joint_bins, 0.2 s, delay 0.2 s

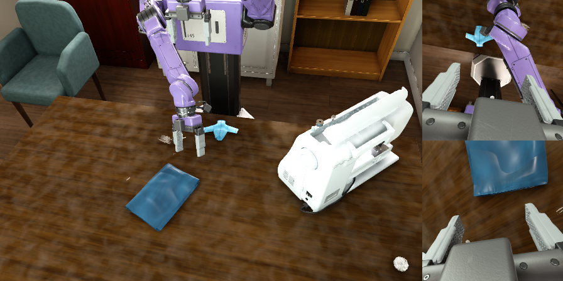R joints 114 -20 31 45 -27 -49 86, 691 87 87, 50 14 -85, -33 -88 -34, 94. L joints 142 -7 29 29 47 -148 83, 544 89 426, 0 0 -100, 0 -100 0, 94. Torso joints 585. Camera 1359 384 923, -64 -21 -74, -24 97 -7

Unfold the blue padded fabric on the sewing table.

128 128 128 125 121 113 131 255 128 128 128 128 128 128 128 255 128
